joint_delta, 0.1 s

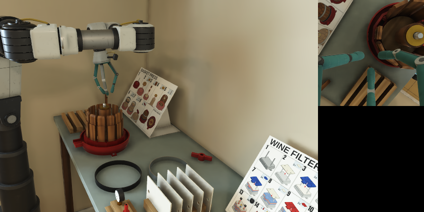R joints 93 28 -93 103 -95 95 88, 461 -52 231, 8 -16 -98, -97 21 -12, 30, tips 0 -21 199, 18 11 199, -18 11 199. Torso joints 488. Base. Camera -320 -1073 674, 70 61 -37, 67 -74 6

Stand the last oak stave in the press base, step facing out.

R494451520414507471380500t500500500i500500500m500500500 B500500500
